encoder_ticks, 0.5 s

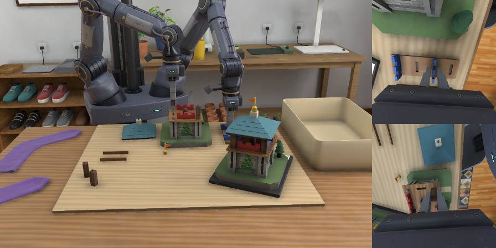R joints -31 41 11 85 -25 69 -18, 438 47 170, 1 0 -100, -94 34 -1, 15. L joints -3 38 -11 94 -18 47 76, 500 258 43, 0 0 -100, -94 35 0, 16. Torso joints 490. Base. Camera 1653 -374 588, -86 33 -38, 37 93 -2
1699,2518,2174,3018,1765,2833,1843,15,2019,2483,1926,3122,1839,2583,2914,16,490,0,0,2048

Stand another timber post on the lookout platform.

1701,2530,2169,3049,1757,2788,1856,0,2021,2492,1924,3124,1838,2570,2914,16,490,0,0,2048
